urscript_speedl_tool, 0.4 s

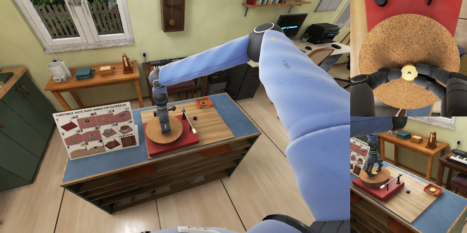R -76 708 584, 1 100 0, 32 0 -95, 28, tips 0 -26 158, 15 25 160, -15 22 160. Base. Head -7 46. Camera 1680, 0 72 69, 100 0 0

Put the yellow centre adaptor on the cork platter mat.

speedl(in_tool([0.000, 0.000, 0.000, 0.00, 0.00, 0.00]), a=5)
rq_move(198)
set_thumb([0.000, -0.015, 0.003])
set_index([0.000, 0.016, 0.003])
set_middle([0.000, 0.015, 0.002])
set_base([0.000, 0.000, 0.000])
set_head([0.00, 0.00])
